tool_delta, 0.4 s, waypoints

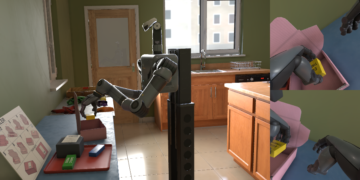R -352 421 1843, -24 86 -46, -93 -34 -16, 52, tips 17 12 124, 27 81 125, 6 81 125, -16 81 121. L -321 436 1696, 1 100 -1, 96 -1 29, 51, tips 17 -11 124, 26 -78 125, 6 -79 124, -16 -80 121. Base. Camera 1351, -1 16 99, 100 4 0

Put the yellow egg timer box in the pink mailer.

R501500500500500500499t500500500i500499500m500500500r500500500 L506499574500501498485t503480497i499511499m500506499r500503499 B500500500
